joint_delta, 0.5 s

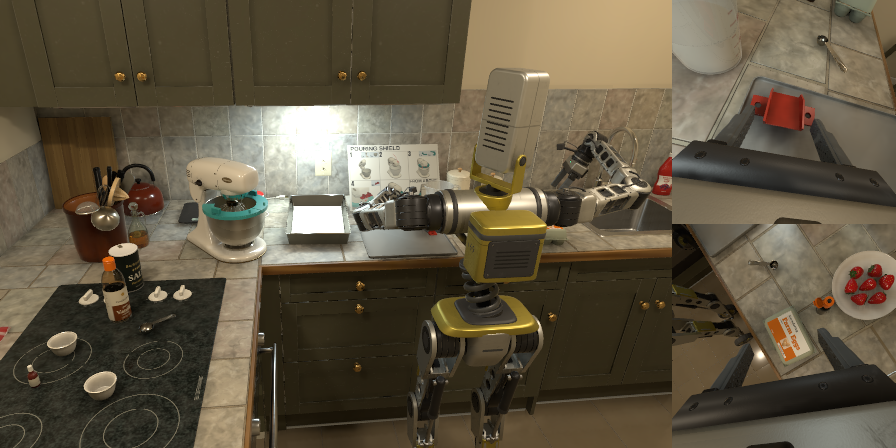R joints 86 75 -66 74 -71 99 -66, 451 -446 220, 15 42 -90, 94 -34 0, 90. L joints 63 19 -64 52 -73 63 -71, 579 19 26, 5 -77 -64, -100 -7 0, 78. Torso joints 476. Base. Camera -1140 565 842, 90 -10 -42, -10 -99 1

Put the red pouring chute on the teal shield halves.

L499494499494498497499500 B500500500
